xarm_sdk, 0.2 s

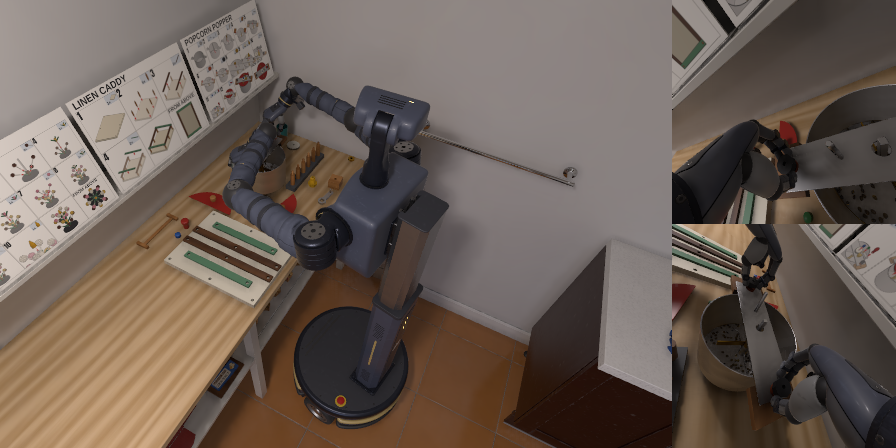R 701 -285 1002, 0 0 -100, 44 90 0, 27, tips 15 28 124, 24 70 125, 6 70 125, -10 40 66, -21 40 59. L 635 -38 1002, 0 0 -100, -83 -55 0, 22, tips 16 -28 124, 23 -64 125, 6 -66 126, -10 -40 65, -21 -39 59. Base. Camera -334 761 2090, 36 -56 -75, -79 -60 7
right.set_servo_cartesian([701.4, -284.7, 1002.3, 179.9, -0.3, 153.7])
right.set_gripper_position(242)
right.move_thumb(14.8, 27.7, 124.2)
right.move_index(23.8, 69.6, 125.2)
right.move_middle(6.5, 70.4, 124.8)
right.move_ring(-9.9, 40.2, 65.9)
right.move_little(-21.2, 39.5, 59.2)
left.set_servo_cartesian([635.4, -38.0, 1002.0, 180.0, 0.1, -56.5])
left.set_gripper_position(194)
left.move_thumb(15.5, -28.0, 124.0)
left.move_index(23.4, -64.4, 125.2)
left.move_middle(6.4, -65.5, 125.6)
left.move_ring(-9.7, -40.5, 65.2)
left.move_little(-21.1, -39.2, 59.1)
base.move(0.0, 0.0, 0.0)

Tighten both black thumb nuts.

right.set_servo_cartesian([701.0, -285.3, 1001.9, 180.1, 0.0, 138.0])
right.set_gripper_position(61)
right.move_thumb(17.3, 50.0, 116.6)
right.move_index(22.2, 57.8, 122.1)
right.move_middle(5.5, 59.1, 121.2)
right.move_ring(-9.9, 40.2, 63.0)
right.move_little(-21.2, 39.5, 57.2)
left.set_servo_cartesian([634.9, -37.6, 1002.0, 180.0, 0.0, -71.9])
left.set_gripper_position(48)
left.move_thumb(18.1, -56.6, 113.0)
left.move_index(21.6, -49.4, 120.2)
left.move_middle(5.4, -50.6, 118.8)
left.move_ring(-9.7, -40.4, 62.7)
left.move_little(-21.0, -38.7, 56.8)
